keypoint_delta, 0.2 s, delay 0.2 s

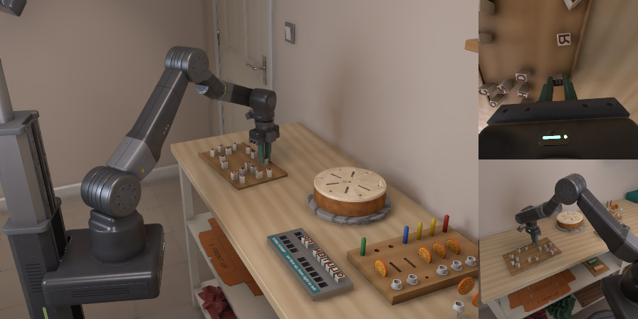R 63 765 1654, 0 100 0, 75 0 66, 19. Base. Camera 802, -2 42 91, 100 4 0

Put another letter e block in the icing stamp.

R502459482505500504495500495 B500500500
